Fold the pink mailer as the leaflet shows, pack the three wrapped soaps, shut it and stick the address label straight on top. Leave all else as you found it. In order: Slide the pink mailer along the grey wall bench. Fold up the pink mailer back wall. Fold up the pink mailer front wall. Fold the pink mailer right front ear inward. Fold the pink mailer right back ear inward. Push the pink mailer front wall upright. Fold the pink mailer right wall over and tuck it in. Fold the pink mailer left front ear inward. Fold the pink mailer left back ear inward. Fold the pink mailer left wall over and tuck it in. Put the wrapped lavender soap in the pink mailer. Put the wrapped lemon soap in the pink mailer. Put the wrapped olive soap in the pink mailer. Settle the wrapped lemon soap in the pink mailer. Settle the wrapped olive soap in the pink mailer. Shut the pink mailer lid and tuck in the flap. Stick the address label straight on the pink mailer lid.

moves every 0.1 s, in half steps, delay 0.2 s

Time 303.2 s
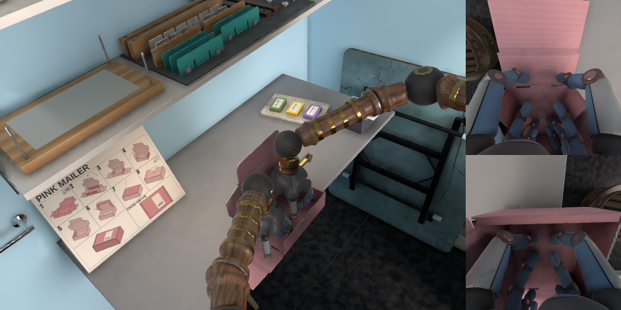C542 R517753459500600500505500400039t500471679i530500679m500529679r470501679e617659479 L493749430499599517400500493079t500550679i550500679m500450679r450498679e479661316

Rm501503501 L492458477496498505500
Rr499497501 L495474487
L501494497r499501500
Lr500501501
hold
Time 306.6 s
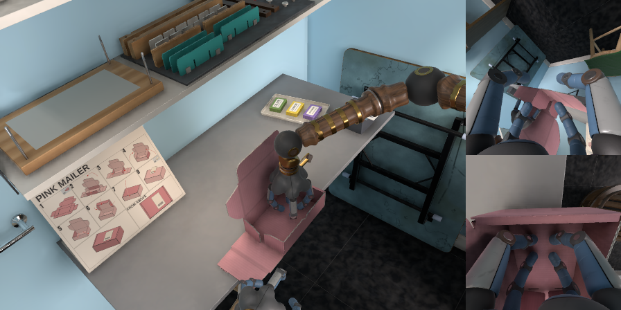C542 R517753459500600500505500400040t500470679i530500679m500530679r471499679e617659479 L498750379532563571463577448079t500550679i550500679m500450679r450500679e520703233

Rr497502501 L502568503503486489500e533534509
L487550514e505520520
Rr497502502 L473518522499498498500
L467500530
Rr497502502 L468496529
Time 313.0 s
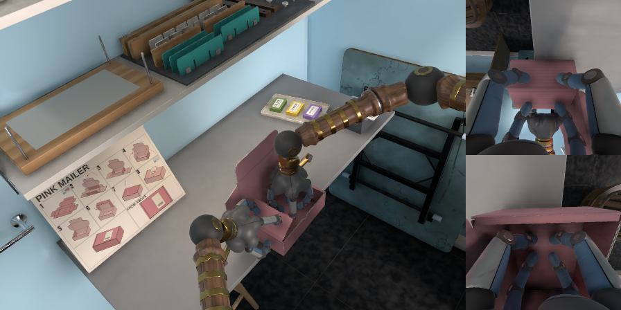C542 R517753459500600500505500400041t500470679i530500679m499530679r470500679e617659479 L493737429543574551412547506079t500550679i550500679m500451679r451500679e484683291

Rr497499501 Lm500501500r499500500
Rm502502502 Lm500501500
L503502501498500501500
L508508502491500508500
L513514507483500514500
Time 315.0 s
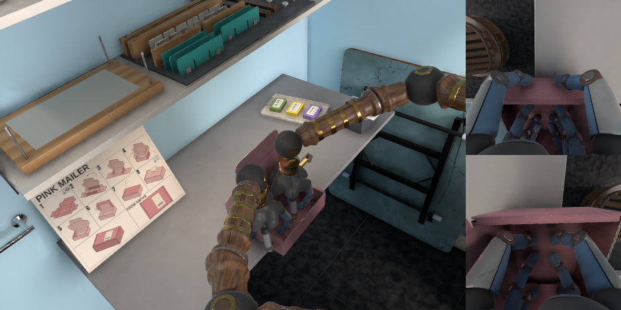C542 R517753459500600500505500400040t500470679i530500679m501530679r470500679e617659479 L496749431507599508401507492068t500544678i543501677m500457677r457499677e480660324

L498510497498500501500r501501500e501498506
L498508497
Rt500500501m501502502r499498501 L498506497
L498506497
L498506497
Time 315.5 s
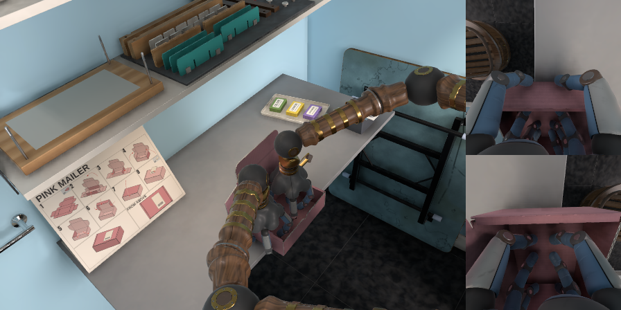C542 R517753459500600500505500400040t500470679i530500679m502530679r470500679e617659479 L495751430506600506401506492067t500544678i543500677m500457677r457499677e480660324

Rm500502501 L498504497499500503500
L498502497497500504500m500501500r501501500
L500502496t500499499i498500499m500503499r502501499
Ri501500501m499502502 L498500497t500498499i497500499m501504499r504501499
L497500495502500499500t500494499i493500498m501508498r508501498
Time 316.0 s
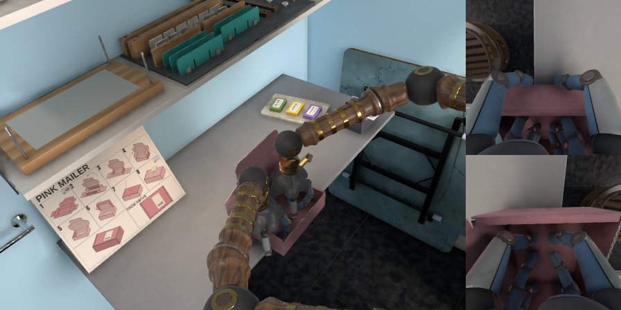C542 R517753459500600500505500400040t500470679i530500679m502530679r470500679e617659479 L494752430504600506400505492067t500544678i542500677m499458677r457499677e480660324

Rt500499500 L497500495503500498500i493500499m501508498r509500498
Rm498502501 L497500495503500496500t500494499i493500499m500509498r509500498
L497498495503500496500t500494498i492500498m500510497r510500497
L494500494503500498500t500494499i492500498m501511497r511501497
Rm498502501 L493500492503500498500t500494499i492500498m501512496r512501496
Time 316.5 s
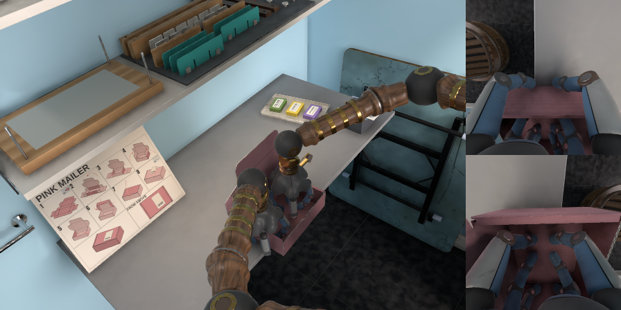C542 R517753459500600500505500400040t500470679i530500679m501529679r470499679e617659479 L494752429506600507401507492054t500536676i534500675m499463676r463499676e480661321

Rm497502501r500500501 L493500492t500495499i493500498m502512496r512502496
Lt500494499i493500498m502515495r514502495
Lt500495498i494500498m502515494r515502494
Ri502500501r501500500 Li494499498m502516494r516502494
L492500493t500497499i494499497m503516493r516502493
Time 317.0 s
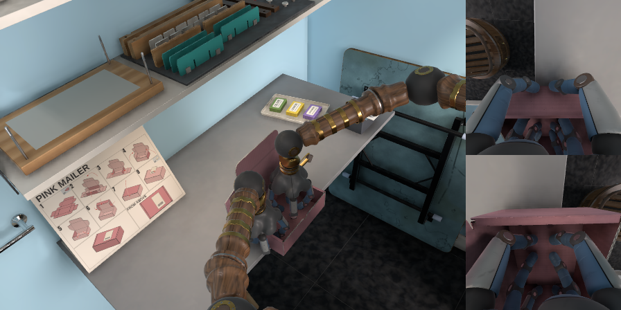C542 R518753459499600500505500400040t500470679i529500679m501530679r469500679e618659479 L494752428508599510401509493040t500527674i524501673m498468676r468498676e480662319

Rm497502501 L492502493i493499496m503516492
Lt500497499i492499496m503517492r517504492
Rt500499501 Lt500497498i491499495m504518491
Ri503499502m496501502 Lt500496498i490498495m504519491r518504491
Rm496501501r502500500 Lt500496497i490498494m503519490r519503490
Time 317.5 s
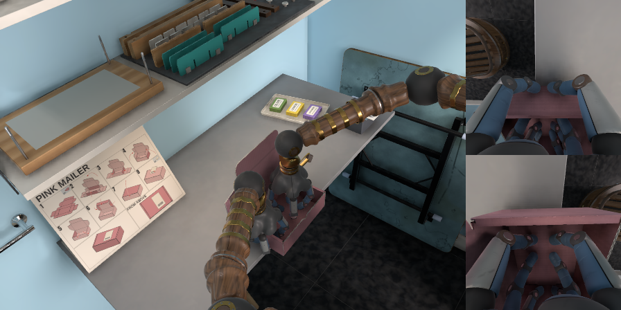C542 R518753459499600500505500400040t500471678i529500678m501530679r469500679e618659479 L494752428508599510401509493035t500525673i523501672m497470676r470497676e480662319

Lt500495498i489498494m503520490r520503490
Lt500495498i489499494
Lt500496498i489499494
L499500503496498505500t500499499i495499497m502507496r507502496
Rm495501502 L508500514488498511500t500501500i502499500m500498500r498500500
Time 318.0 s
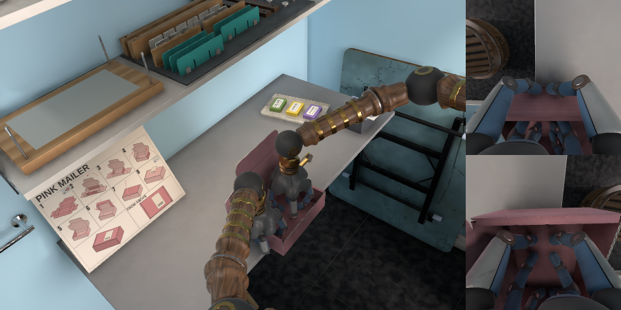C542 R518753459500600500505500400040t500471679i529500679m501530679r471500679e617659479 L493752428508599510401509493025t500521671i519502671m497476673r476497673e480662319

L512500516487500510500t500502501i503499501m500497501r497500501
Ri504499502 L511502515t500502500m499496501r496500501
Rr500501501 L508502509t500499500i499498500m500499501r499500501
Rm498504502 L505502504
L504500503503502498500t500513506i514496507m503491505r491503505
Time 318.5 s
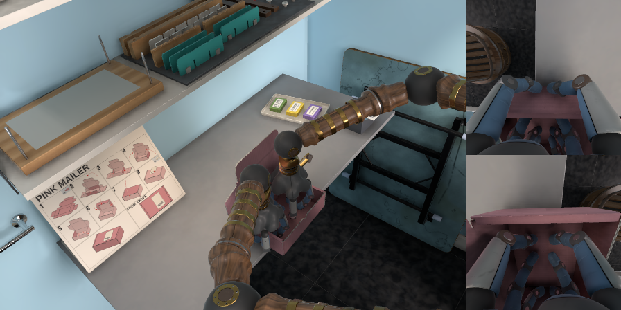C542 R517753459500600500505500400038t500470679i529500679m498528679r471499679e617659479 L494753429502600502400502491031t500524672i522504671m497474673r474497673e481660326

Rm499505502r499502501 L501500502t500505504i503496504m503501501r501503501
Rr498501501 L500502500t500494497i488497495m502514493r514502493
Ri504500502m500505502 L498500497t500482491i474499485m501526485r526501485
Rm501505502 L500498496i476499486m501520488r520501488
Rr497501501 L498498497t500489494i481497489m503514492r514503492
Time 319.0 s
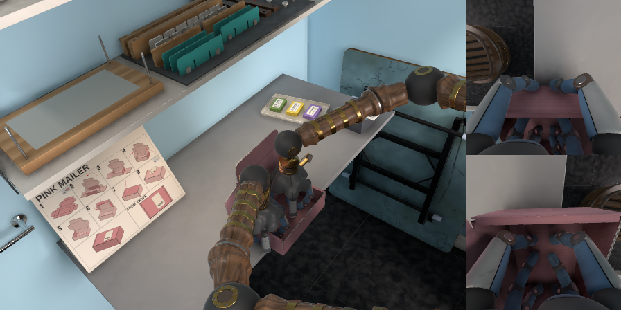C542 R517753459500600500505500400038t500471679i530500679m498529679r472500679e617659479 L494753429503600504400503492031t500527675i525502675m498476673r476498673e481660325

Rm502506502 L498496497t500493496i486496492m504508496r507504497
L499494498t500492497i485496492m503509497r509503497
Rt500498501m503506502 L498494497
Ri504499502r496500501 Lm503510496r509504496
Ri504498502m504506502 L497496495503498498500m504510495r510504495e498498492
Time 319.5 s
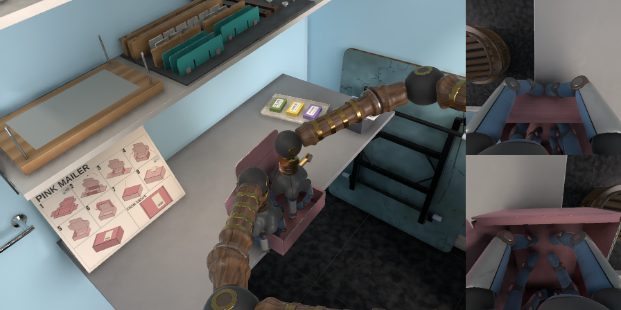C542 R517753459500600500505500400038t500471679i530501679m498529679r472501679e617659479 L493753428503600504400503493013t500518671i516503671m498486670r486498670e480660324

L497496495509498492500i487495492m504510494r510505494
Rt500497501 L495496496509500492500r511505493
Rm504505502 Lm505511493
hold
hold
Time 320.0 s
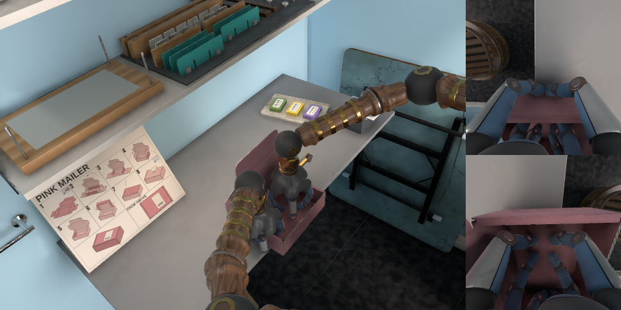C542 R517753459500600500505500400039t500471678i530500679m499530678r471500678e617659479 L493753428507599509401508493012t500517671i514503671m497485671r485498671e480661320

Lt500498498i493497496m503506496r506503496
Rt500497502r496500502 Lt500499500i499500500m500501500r501500500
Lt500501500i501500500m500499500r499500500
Ri505498502 Lt500502500i502500500m500499500r499501500
L497498499t500503500i503500500m501498499r498501499
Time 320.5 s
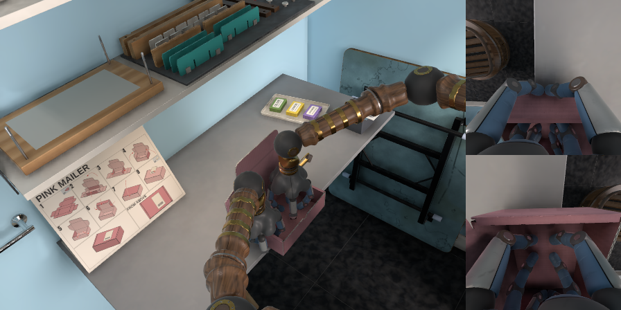C542 R517753459500600500505500400040t500471679i530500679m501531679r470500679e617659479 L493753428507599509401508493014t500517672i515503671m496484672r483496672e480661319

Rm502503503 L498500501498500501500i503500500
Rm501503503 L498500501t500501500
Lr499502500
Rt500497501m500503502 Lt500499500m501500500
Ri504499502 L500494500
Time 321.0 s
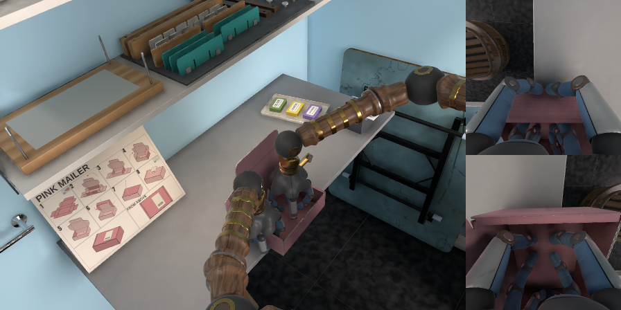C542 R517753459500600500505500400040t500470679i530499679m501530679r470500679e617659479 L492753428507599508401507492020t500520672i518503671m497481672r481497672e480661320

L499462498508500493500m502500499r500502500
L498432497517500486500t500513507i514497507m504488506r487503506
Ri503499502m499503502r498500501 L496436493521500481500t500512507i514497508m504486508r486503508e490506441
L496458493525500479500t500509505m503488507e494518441
Ri503500502 L495478496526500476500m500496502r497500502e503542441
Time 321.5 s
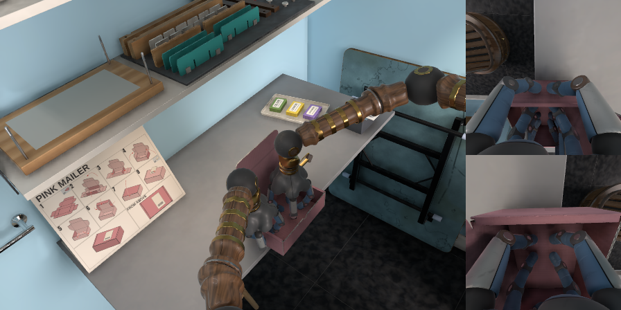C542 R517753459500600500505500400040t500470679i530499679m501530679r470500679e617659479 L492742427515597518402516494038t500529677i528501677m500471677r470500677e478661311

Rr498501501 L495490496527500475500m499500500r501500500e511558441
Rm498503502 L497494495527500475500m499501499
Rt500498501 L496494493528500477500
Ri503501502 L496498493528500477500
L496500493527500475500t500498500i498500500m500502500r502500500
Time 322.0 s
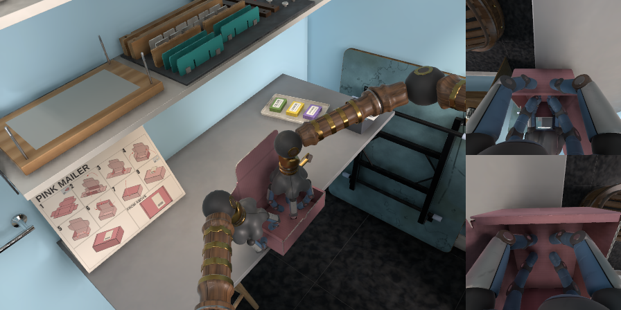C542 R517753459500600500505500400040t500470679i530499679m501530679r470499679e617659479 L491738427535584541408538501044t500532679i532500679m500468679r468500679e480674294

Rm497503502 L496506493527500475500t500497499i494500498m500505498r506500498e534568467
Rr499502501 L496508493528498477500t500499500i498500500m500502500r502500500e537568472
L499510494528498477500e542572481
Rt500499501 L499512494527500478500e541566491
Ri503502502 L500516496515500487500e528542500
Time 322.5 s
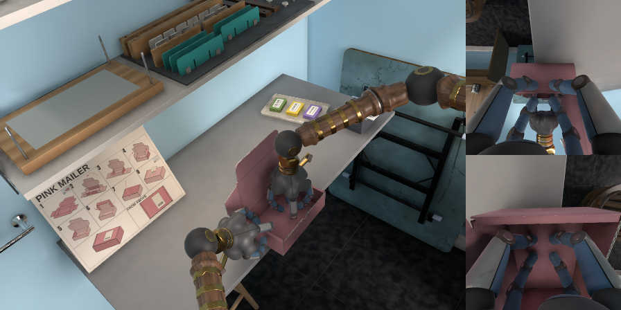C542 R517753459500600500505500400040t500470679i530499679m501530679r470499679e617659479 L490738425551561561418556513040t500530679i529500679m500471679r471500679e490693284

Rm496503502 L500516500504500495500
L504514503498500501500
Ri502502502m496503501 L504514503497500502500
L503516501495500503500
Rr500502501 L504518503494500506500
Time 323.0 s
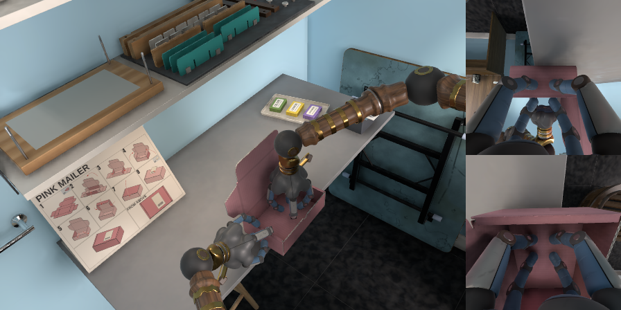C542 R517753459500600500505500400040t500470679i530500679m501530679r470500679e617659479 L490742425554554564421560517041t500530679i529500679m499469679r469499679e494699284

Ri503502501m496502501 Lr502503499
L506514503m504504499r504505499
Rm497502501 Lm505505499
Lm506506499r505506498
Lm507506499r506507498
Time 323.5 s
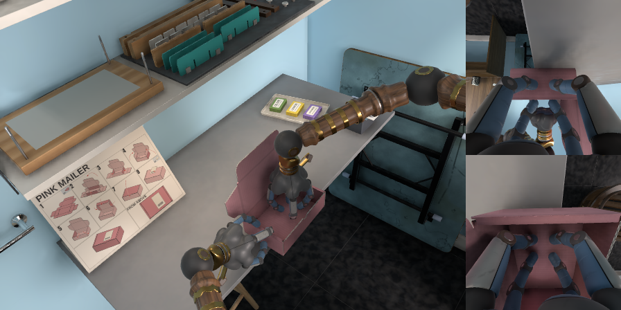C542 R517753459500600500505500400040t500470679i530500679m499530679r470500679e617659479 L490742424553555564421559516044t500530679i529500679m496467680r467496680e494699284

Rm498502501r500501500 Lm508507498r506508498
Ri502502501m499502501 Lr507508498
R503514494500496500500 L505506504498502501500m509508498
R500508491500494500500 L500498509501502497500m509508498r508508498
R487506505m501502501e479496491 L487500521m508508498r507508498
R472506523497500499500 L470504533498502501500
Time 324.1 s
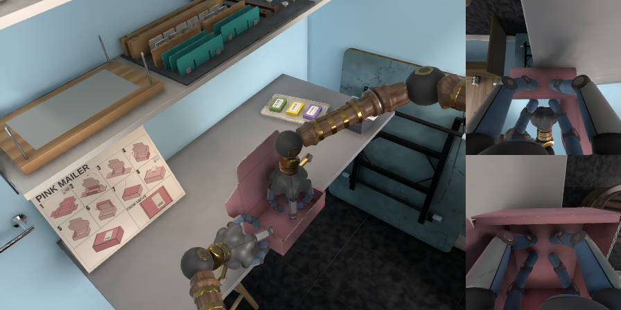C542 R517753459500600501506501400040t500470679i530500679m498530679r470500679e617659479 L490742425555554564421559517041t500530679i529500679m499469679r470499679e494699285

R464506534498502501500i500501501 L460506539e480472562
R463506537498504501500i500499501m500501501r500499500 L457506542497502504500m501507497r501506499e481468568
R463506537501504502500t500498500 L458506544497502504500r500506500e486472570
R464506538i499498500m501500500 L461508545m500506498e490474572
R464506538499502503500t500499500i499497500 L460508543499500503500m499506498r499505500e493472573
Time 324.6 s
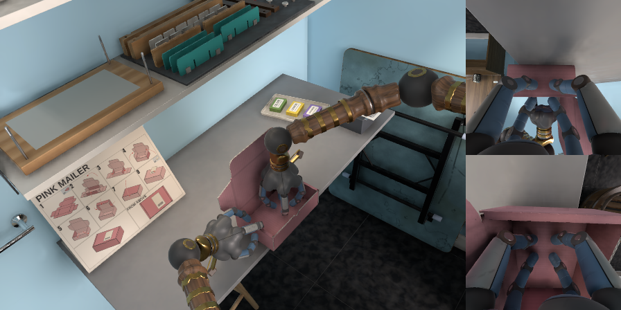C542 R509753466501600500505500400041t500470679i531503680m499531679r470501679e609658475 L481741434557553562423560520040t500530679i529500679m504470679r473501678e490693300

R467506535499504503500t500501500i498497500m501499500 L463506539499500503500m499506498
R480506522i498497500 L478506526m499506498r499504500
Rt500501500i499497500 Lm499505498
Rt500501500
Ri500498500 Lm499505499r500503500
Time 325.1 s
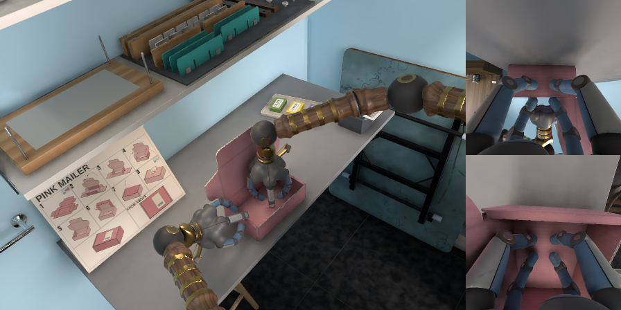C542 R501753473500600500503500400041t500470679i529500679m500530679r470500679e603658471 L472741442558553561423560521039t500530679i529500679m502471678r471501678e489688312

L501504502498500501500m499504499
R508502491500506500500 L500502500498506501500
R514492483500510500500i501499500 L499496498498510501500r501502500
R511454487500508500500 L497476499494506506500m500503499
R507414496i501501500e507458512 L494458501488502511500
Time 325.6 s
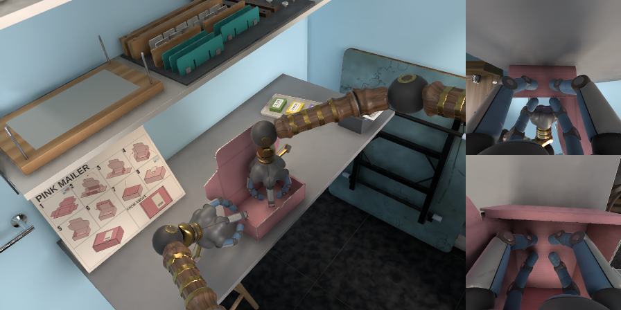C542 R502753472500600500500500400039t500470679i529498679m500529679r470500679e604658472 L472741442560553560424560523039t500530679i529500679m500472678r470502679e489687315

R515398498500500504500i500502500e517448522 L500456500483498519500m500498500r500499500
R527404503501500506500e535454529 L507468501479498523500m500497501r500497500
R550422511502500512500e567466542 L511476503477498524500m500497501
R570438518504498516500t500497500i502500500m500502500r498500500 L512478505475498525500m500498501
R586456527504498516500t500492500i508500500m500508500r492500500 L513478502477498524500
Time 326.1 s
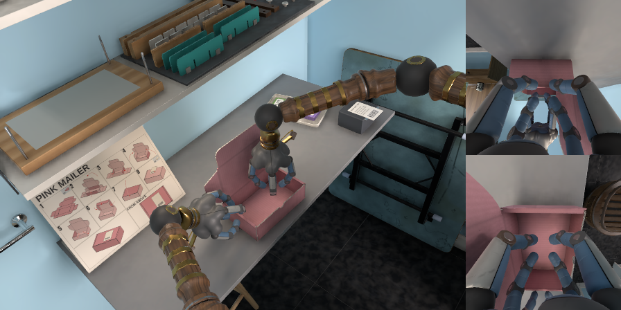C542 R506731472496600502497502400039t500471679i530500679m500530679r470500679e616645481 L471733442552569551416551516038t500530679i529500679m500472678r471501679e483675313

R592468533502500512500t500487500i513500500m500513500r487500500e605492540 L510476497480496525500t500503500i504500500m500496500r497500500e482442513
R593482539t500484500i517500500m500517500r483500500e597494530 L505476484486496528500t500508500i509500500m500491500r491500500e481446495
R591490543t500484500i517500500m500517500r483500500e588498522 L499474470491498533500t500513500i514500500m500486500r486500500e483452478
R590494546i512500500r488500500e585500516 L496474461495498532500t500516500i517500500m500483500r483500500e484454463
R585496542e580500512 L498474455498498533500
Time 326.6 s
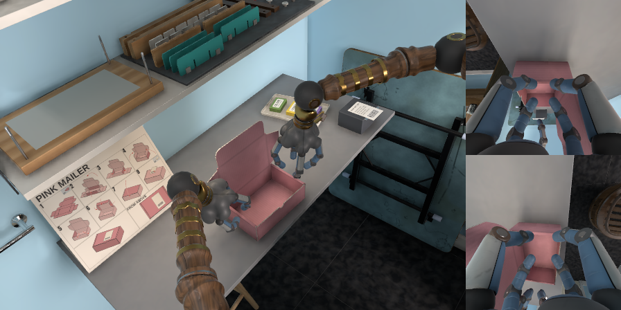C542 R529722481485599505498505400071t500454679i545500679m500545679r456500679e645642492 L472728440530587538405530506051t500536679i535500679m500465678r466500679e477660310

R555498524500500500500 L498474455498498533500
L499474457498500533500
R500500500 L496476456497500531500
R497500499 L493478458498498529500
L497486474499498519500
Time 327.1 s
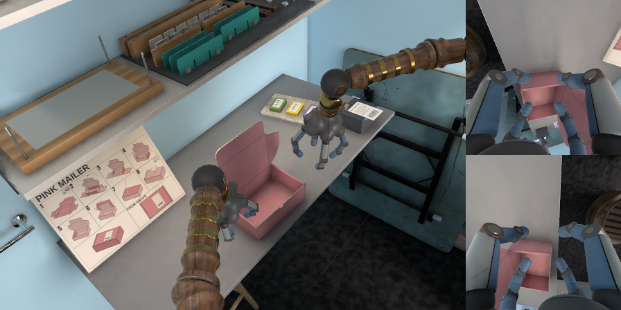C542 R543721488484599505498505400087t500447679i554500679m500553679r447500679e658641493 L470721429500593537400498504079t500549679i549500679m500451679r451500679e474647297

hold
hold
hold
hold
hold
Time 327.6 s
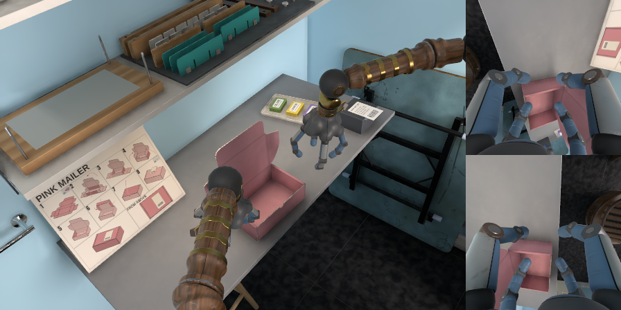C542 R543721488485599505498505400087t500447679i554500679m500553679r446500679e657641493 L468719425489593536401487503079t500550679i550500679m500451679r451500679e474644294

L502498495
hold
L500498496
hold
hold
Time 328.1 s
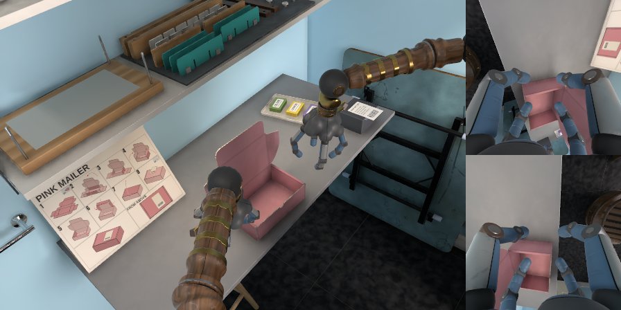C542 R543721488485599505498505400087t500447679i554500679m500553679r446500679e657641493 L468719424489593536401487503079t500550679i550500679m500451679r451500679e474644294

hold
hold
R505498497 L504498500 B500499501
L504498500500502500500 B501498502
R508498498500502500500 L505498502 B501497504
R511500499 L504500503500502500500 B502496505
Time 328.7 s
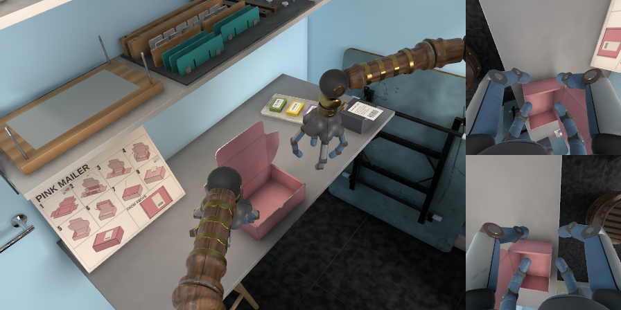C542 R543721488485599505498505400087t500447679i554500679m500553679r446500679e658641494 L468719424489593536401487503079t500550679i550500679m500451679r451500679e474644294

R512500498500502500500 L506500503 B502495506
R512498498500504500500 L506498503500502500500 B502494506
R513498495 L509498504500504500500e500496512 B502493508
R517498493500502500500 L509498504500504500500 B503492509
R519498494500504500500 L510498506501504502500 B504492510
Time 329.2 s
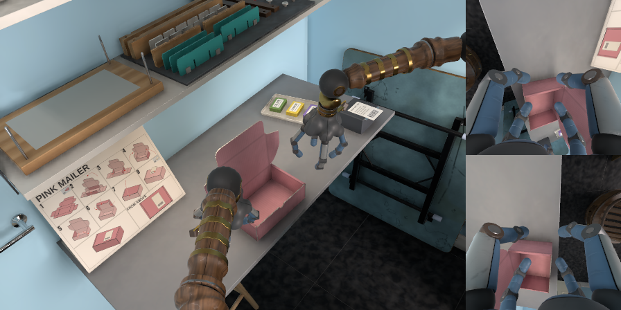C542 R543721488485599505498505400087t500447679i554500679m500553679r446500679e657641497 L468719424489593536401488503079t500550679i550500679m500451679r451500679e476644294

R520500495500506500500 L508498507500504500500 B504491511
R520500495500504500500 L508498507500506500500 B504490512
R522498494500504500500 L511498508500506500500 B504489513
R524498493500506500500 L514498508500506500500 B505489513
R526498492500506500500e507496501 L512498509500506500500 B505488514
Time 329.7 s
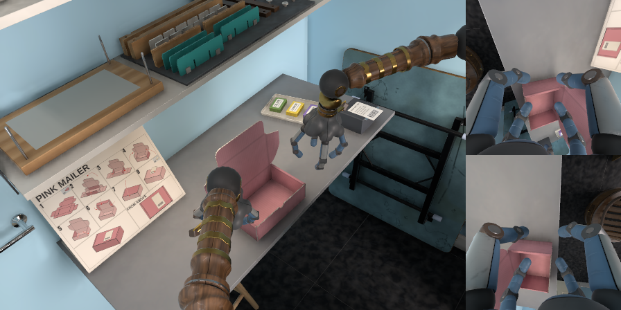C542 R543721488485599505498505400087t500447679i554500679m500553679r446500679e656642503 L468719424489593536401487503079t500550679i550500679m500451679r451500679e479644294

R526498492500506500500 L512498509500506500500 B505487515
R527498494500506500500 L515498510500506500500 B505486516
R528498493499506498500 L515498510501506502500 B506486516
R530498492499508498500 L515498510500506500500 B506486517
R530498492500508500500 L513498511500506500500 B506485518
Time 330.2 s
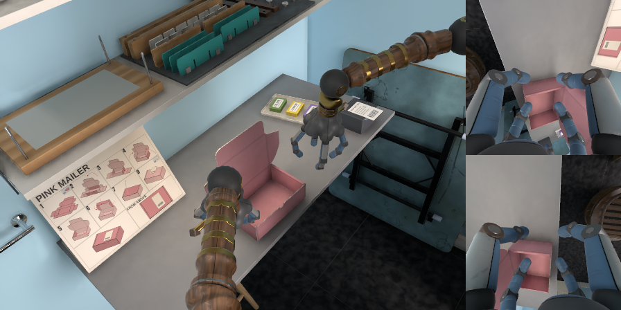C542 R543721488485599505498505400087t500447679i554500679m500553679r446500679e654641512 L469719424489593536401487503079t500550679i550500679m500451679r451500679e483644295

R530498492500506500500 L513500511502508499500 B506485518
R532498491500506500500 L515498510502508499500 B506485518
R532500491500508500500 L515498510500508500500 B506485518
R532498491500508500500e514496501 L516498512500508500500e498496517 B506484518
R532498491500508500500 L516498512500506500500 B506484519
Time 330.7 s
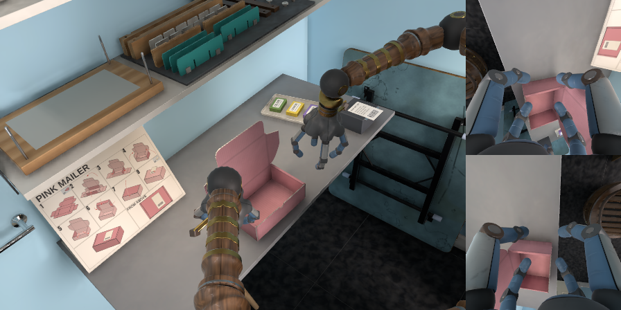C542 R544721488485599505497505400087t500447679i554500679m500553679r446500679e651642522 L468719424489593536401487504079t500550679i550500679m500451679r451500679e488645295

R532498491500508500500 L515498510500506500500 B507484519
R532500491499506498500 L515500510500508500500 B507484519
R530500492499506498500 L513500511500508500500 B506484518
R529500491500508500500 L513498511500508500500 B506485518
R531498490500508500500 L517496509501508502500 B506485518
